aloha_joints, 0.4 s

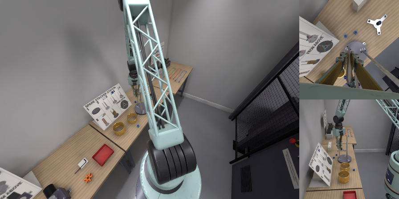R joints 40 44 112 -1 24 -166, 579 -461 193, 0 -1 -100, -80 -60 0, 11. Torso joints 275. Camera 25 141 908, 39 -60 -70, -84 -54 0
[0.697, 0.763, 1.955, -0.009, 0.420, -2.901, 0.06, 0.275]

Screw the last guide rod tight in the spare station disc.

[0.697, 0.763, 1.955, -0.009, 0.421, -2.665, 0.00, 0.275]
